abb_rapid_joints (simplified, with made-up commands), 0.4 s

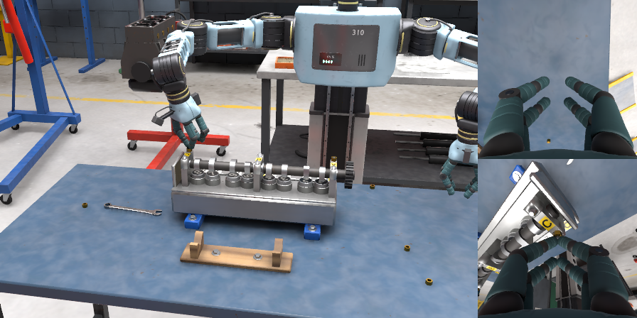R joints 95 57 -99 68 108 -98 140, 497 -381 992, -23 19 -95, -64 -77 0, 0, tips 18 -7 129, 19 8 129, -19 6 129, -19 -7 128. L joints 72 64 -83 99 -99 82 113, 475 315 900, 1 -1 -100, 23 97 0, 22, tips 19 19 131, 19 -19 131, -19 -19 131, -19 18 131. Torso joints 719. Base. Camera 1728 -16 1516, -89 -18 -41, -19 98 -1
T_ROB_R: MoveAbsJ [95.3,57.0,-99.2,67.8,107.8,-97.6,140.4], v10, fine, tool0;
T_ROB_R: g_MoveTo 0.0;
T_ROB_R: Set_thumb [18.0,-6.7,128.7];
T_ROB_R: Set_index [18.6,8.2,128.7];
T_ROB_R: Set_middle [-18.6,6.2,128.5];
T_ROB_R: Set_ring [-18.6,-7.0,128.4];
T_ROB_L: MoveAbsJ [72.0,63.5,-82.8,99.4,-99.5,81.9,112.6], v10, fine, tool0;
T_ROB_L: g_MoveTo 22.2;
T_ROB_L: Set_thumb [18.6,19.0,131.2];
T_ROB_L: Set_index [18.6,-19.4,131.2];
T_ROB_L: Set_middle [-18.6,-19.0,130.9];
T_ROB_L: Set_ring [-18.6,18.5,131.0];
Set_torso [719.3];
Set_base [0.0,0.0,0.0];

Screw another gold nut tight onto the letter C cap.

T_ROB_R: MoveAbsJ [94.7,53.1,-99.6,63.9,104.9,-102.0,122.4], v40, fine, tool0;
T_ROB_R: g_MoveTo 10.7;
T_ROB_R: Set_thumb [18.3,-15.7,130.2];
T_ROB_R: Set_index [18.6,15.7,130.2];
T_ROB_R: Set_middle [-18.6,15.5,130.0];
T_ROB_R: Set_ring [-18.6,-15.3,129.8];
T_ROB_L: MoveAbsJ [72.1,63.5,-82.8,99.3,-99.4,81.9,112.5], v10, fine, tool0;
T_ROB_L: g_MoveTo 22.0;
T_ROB_L: Set_index [18.6,-19.1,131.5];
T_ROB_L: Set_middle [-18.6,-19.1,130.8];
T_ROB_L: Set_ring [-18.6,18.8,131.1];
Set_base [0.0,-0.1,0.0];
